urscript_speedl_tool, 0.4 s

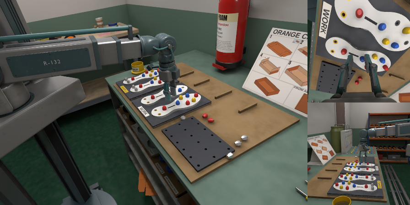R 20 440 732, 2 100 2, 58 -3 82, 32. Base. Camera 525, -7 54 84, 99 12 0

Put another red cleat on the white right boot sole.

speedl(in_tool([-0.236, -0.028, 0.014, 0.02, 0.01, -0.64]), a=5)
rq_move(170)
set_base([0.000, 0.000, 0.000])
